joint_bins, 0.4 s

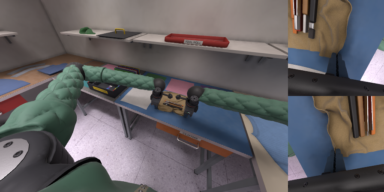R joints 84 38 -97 120 77 -83 -5, 635 -56 776, 7 0 -100, 100 -3 7, 2. L joints 83 49 -96 124 76 -82 -15, 631 155 773, 7 0 -100, -100 3 -7, 2. Torso joints 549. Base. Camera 138 36 1317, 69 31 -65, 41 -91 0

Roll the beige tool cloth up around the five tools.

128 128 128 128 128 128 128 8 128 128 128 128 128 128 128 8 128 128 128 128
